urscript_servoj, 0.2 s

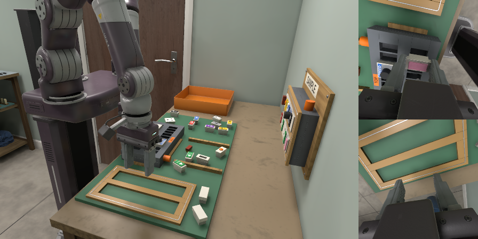R joints 19 19 27 109 -1 25 -99, 377 -300 126, -1 0 -100, 99 -15 0, 55. L joints -56 27 24 105 -1 24 -33, 261 -108 102, 0 1 -100, -100 0 0, 44. Torso joints 725. Base. Camera 630 -747 481, -28 87 -40, 95 32 3
servoj([0.3291, 0.3388, 0.4699, 1.9055, -0.0169, 0.4294, -1.7338]) # right
rq_move(106) # right
servoj([-0.9805, 0.4772, 0.4243, 1.8309, -0.0175, 0.4162, -0.5730]) # left
rq_move(136) # left
set_torso([0.725])
set_base([0.000, 0.000, 0.0000])

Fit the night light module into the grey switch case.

servoj([-0.9855, 0.4863, 0.4259, 1.8239, -0.0180, 0.4127, -0.5676]) # left
rq_move(163) # left
set_base([0.000, 0.000, 0.0001])
